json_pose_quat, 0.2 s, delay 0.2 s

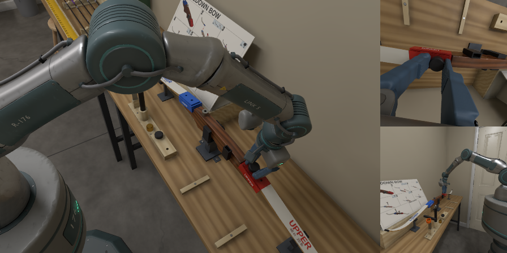R 686 14 168, -7 20 -98, -16 96 21, 30. Base. Camera 389 -381 843, 17 63 -76, 97 -23 3
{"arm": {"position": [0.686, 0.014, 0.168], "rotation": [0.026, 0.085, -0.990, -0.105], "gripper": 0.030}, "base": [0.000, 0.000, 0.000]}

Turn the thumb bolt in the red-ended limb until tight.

{"arm": {"position": [0.698, 0.011, 0.168], "rotation": [0.067, -0.361, -0.926, -0.081], "gripper": 0.001}}
